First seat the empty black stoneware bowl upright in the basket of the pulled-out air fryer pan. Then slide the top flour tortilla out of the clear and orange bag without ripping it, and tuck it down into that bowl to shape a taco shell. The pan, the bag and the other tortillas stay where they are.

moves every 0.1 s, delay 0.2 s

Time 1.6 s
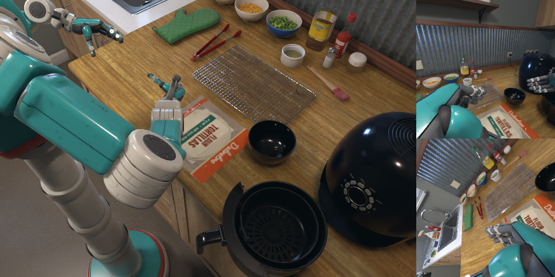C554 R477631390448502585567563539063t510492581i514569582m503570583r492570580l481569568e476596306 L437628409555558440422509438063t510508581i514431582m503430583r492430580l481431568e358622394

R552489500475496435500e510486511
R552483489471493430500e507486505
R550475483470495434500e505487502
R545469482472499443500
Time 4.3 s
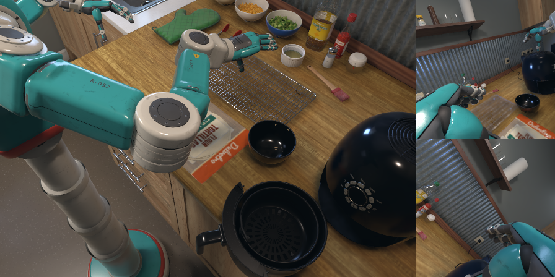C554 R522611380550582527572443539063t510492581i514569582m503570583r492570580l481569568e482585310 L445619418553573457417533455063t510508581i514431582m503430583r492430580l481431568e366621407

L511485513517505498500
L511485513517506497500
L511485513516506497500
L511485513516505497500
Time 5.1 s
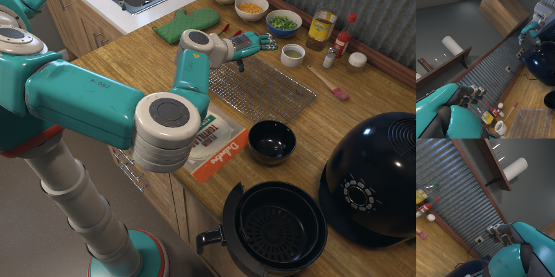C554 R522611380550582527572443539063t510492581i514569582m503570583r492570580l481569568e482585310 L457606431556582490417556494063t510508581i514431582m503430583r492430580l481431568e378614421

L506491507509503499500
L501497502504501499500
hold
hold
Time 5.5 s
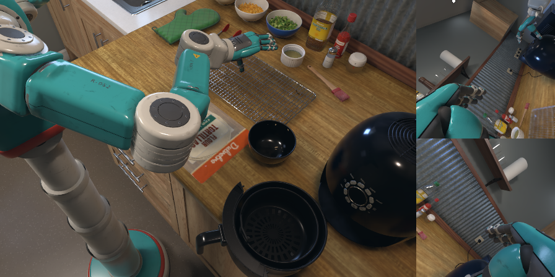C554 R522611380550582527572443539063t510492581i514569582m503570583r492570580l481569568e482585310 L460603434557582497418557504063t510508581i514431582m503430583r492430580l481431568e381611424

L498499499
hold
R499500500 L499500500
R499503500e500508503 L498504500e503504501
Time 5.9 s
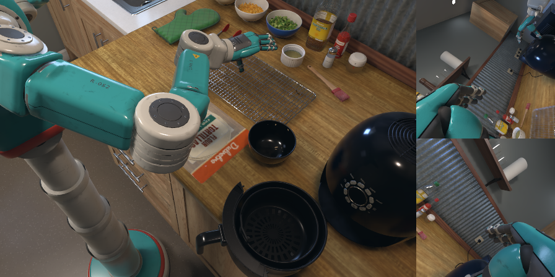C554 R522611380550582527572443539063t510492581i514569582m503570583r492570580l481569568e482585310 L460603434557582498418557504063t510508581i514431582m503430583r492430580l481431568e381611424

R498508500e499515502 L498508499e501508502
R498512499e499519502 L498511499e501510503
R498515499e499522502 L498515499e501513503
R498518499e499526502 L498519499e500517502
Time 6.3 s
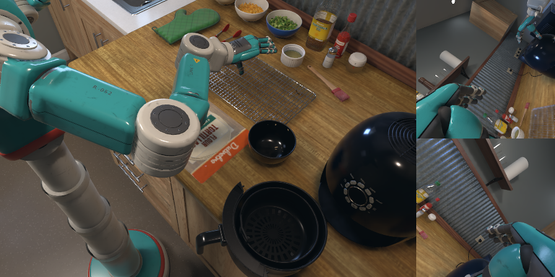C554 R522614380550582527572443539063t510492581i514569582m503570583r492570580l481569568e481590310 L460607434557582498418557504063t510508581i514431582m503430583r492430580l481431568e381614424

R498522500e499528503 L498522499e500519502
R498526500e498530503 L498526500e499521501
R498525500e499529503 L499525500e500521501
R499522499e499527502 L499523499e501520501
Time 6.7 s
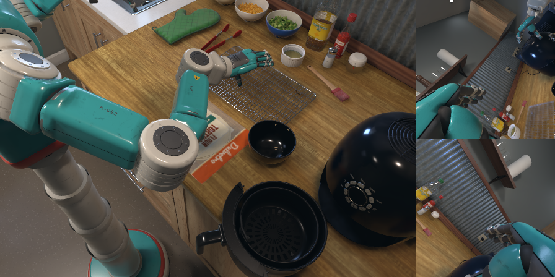C554 R522624380550582527572443539063t510492581i514569582m503570583r492570580l481569568e481602310 L460617434557582498418557504063t510508581i514431582m503430583r492430580l481431568e380623425

R499520499e499525502 L498521499e501519501
R498519499e500524502 L498518499e501518502
R498519499e500524502 L498519499e502519502
R498520499e500525503 L498521499e502520502
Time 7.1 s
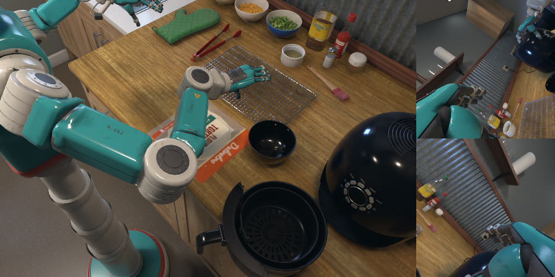C554 R522635380550582527572443539063t510492581i514569582m503570583r492570580l481569568e480613310 L460627434557582498418557504063t510508581i514431582m503430583r492430580l481431568e379631425

R498521500e500526503 L498522500e501520502
R499521500e500526503 L499520500e502520502
R499521499e500525503 L499520499e502520501
R498520499e500524502 L499520499e502520501
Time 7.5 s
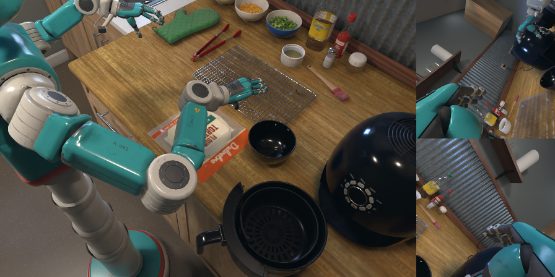C554 R522643380550582527572443539063t510492581i514569582m503570583r492570580l481569568e480623310 L460635434557582498418557504063t510508581i514431582m503430583r492430580l481431568e379640426

R498519499e500524502 L498519499e502520502
R499520499e500526503 L498520499e501520502
R499521500e499526503 L498522499e501521501
R498520500e500525503 L499521500e502520501
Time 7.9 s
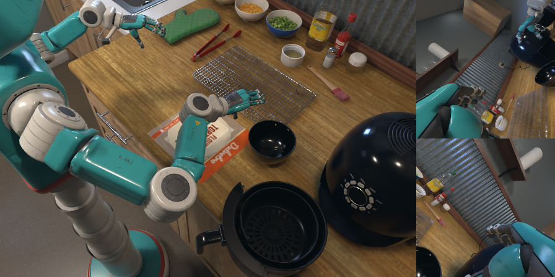C554 R522653380550582527572443539063t510492581i514569582m503570583r492570580l481569568e480634310 L460646434557582498418557504063t510508581i514431582m503430583r492430580l481431568e378649426

R498520499e500525502 L499521500e502520502
R499521499e499526502 L498521499e501520502
R499521499e499526503 L498521499e501520501
R498519499e500524503 L499519499e502519502
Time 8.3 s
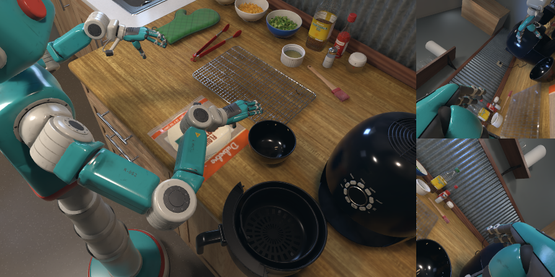C554 R522663380550582527572443539063t510492581i514569582m503570583r492570580l481569568e479644310 L460655434557582498418557504063t510508581i514431582m503430583r492430580l481431568e378658427

R498520499e500524503 L499520499e502520502
R499520499e500525503 L498520499e502520502
R499521500e499526503 L498521499e501520502
R499520500e499526503 L499520500e501520502
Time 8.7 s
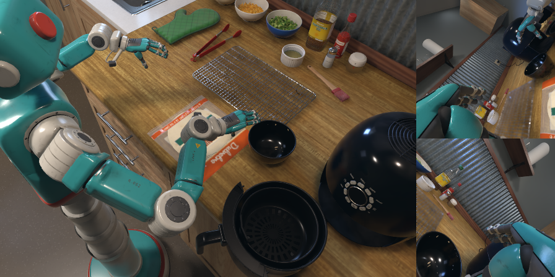C554 R522670380550582527572443539063t510492581i514569582m503570583r492570580l481569568e479655310 L460663434557582498418557504063t510508581i514431582m503430583r492430580l481431568e378667427

R498519499e499525503 L499520500e502519502
R498519499e499525503 L498519499e501519502
R499519499e499526503 L498518499e501519503
R499517499e500526503 L499516499e502519504
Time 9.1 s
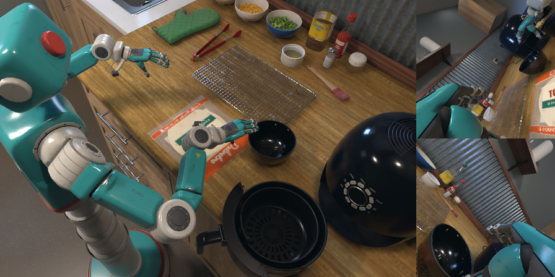C554 R522680380550582527572443539063t510492581i514569582m503570583r492570580l481569568e478665311 L460673434557582498418557504063t510508581i514431582m503430583r492430580l481431568e377675428

R499513499e500523503 L499513499e503516504
R499508500e499518504 L499509499e502510503
R498504500e498512504 L498504499
R498501499e498506503
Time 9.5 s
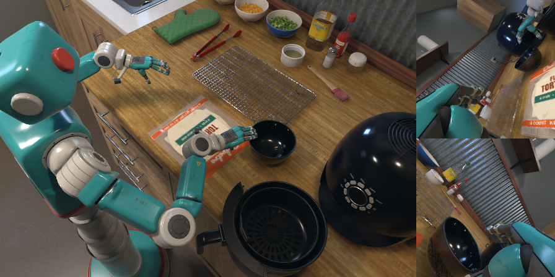C554 R522685380550582527572443539063t510492581i514569582m503570583r492570580l481569568e478675311 L460678434557582498418557504063t510508581i514431582m503430583r492430580l481431568e378682429

hold
hold
hold
Re503496501
Re507487499
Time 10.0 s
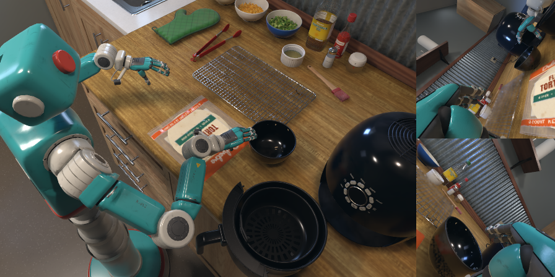C554 R522686380550582527572443539063t510492581i514569582m503570583r492570580l481569568e477676311 L460678434557582498418557504063t510508581i514431582m503430583r492430580l481431568e377682429

Re509481498
Re509480499
Re508481500 L499500500
Re507483502
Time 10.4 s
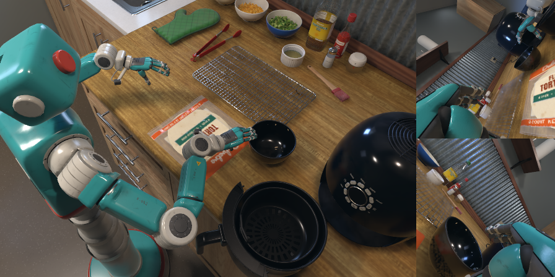C554 R522686380550582527572443539063t510492581i514569582m503570583r492570580l481569568e481669310 L460678434557582498418557504063t510508581i514431582m503430583r492430580l481431568e377682429

Re506484502
Re505486503
Re505486504
Re505485505
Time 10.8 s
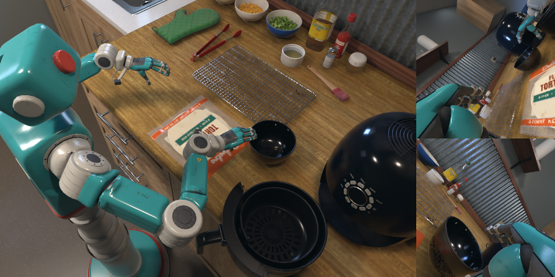C554 R522686380550582527572443539063t510492581i514569582m503570583r492570580l481569568e483662310 L460678434557582498418557504063t510508581i514431582m503430583r492430580l481431568e377682430

Re504487505
Re503490504
hold
hold
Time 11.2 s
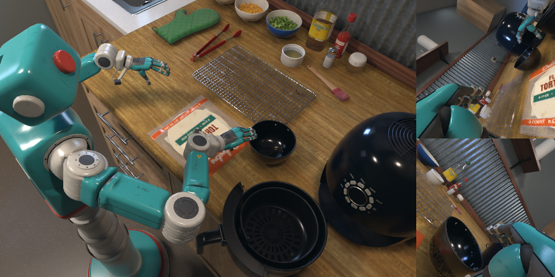C554 R522686380550582527572443539063t510492581i514569582m503570583r492570580l481569568e484656311 L460678434557582498418557504063t510508581i514431582m503430583r492430580l481431568e377682430

hold
R507509503499501502500t500506501i500494501m500493500r500493500l500495503
R516519507497502505500t500512501i500488501m500488500r500488500l500491504
R517523508497501505500t500513500i500488500m500488500r500488500l500490504
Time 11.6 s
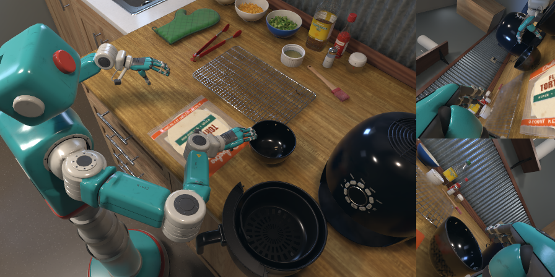C554 R524687380549583527573444539063t510494582i514568583m503568583r492568580l481568568e485656312 L460678434557582498418557504063t510508581i514431582m503430583r492430580l481431568e377682430

R513522507498501504500t500510500i500490500m500489500r500489500l500490502
R509520505t500503500i500497500m500495500r500495500
R506518503t500502500m500499500r500496500
R504517502t500510499i500497500m500499500
